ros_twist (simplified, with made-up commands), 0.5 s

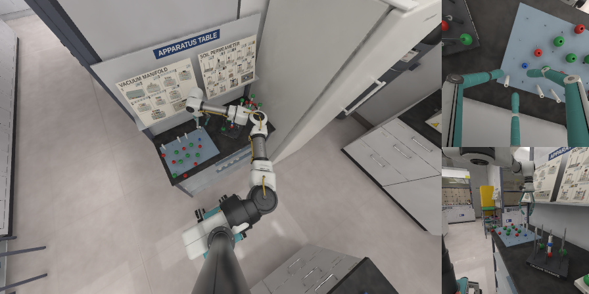R 657 -184 203, 1 0 -100, 12 99 0, 50, tips 0 -32 200, 27 16 199, -28 16 199. Base. Camera 37 -36 1109, 39 -20 -90, -45 -89 0

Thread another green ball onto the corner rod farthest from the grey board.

twist: {linear: {x: -0.017, y: 0.138, z: -0.130}, angular: {x: -0.01, y: 0.00, z: 0.00}}
gripper: {position: 0.051}
thumb: {thumb_x: 0.000, thumb_y: 0.000, thumb_z: 0.000}
index: {index_x: 0.000, index_y: 0.000, index_z: 0.000}
middle: {middle_x: 0.000, middle_y: 0.000, middle_z: 0.000}
cmd_vel: {linear: {x: 0.000, y: 0.000}, angular: {z: 0.000}}
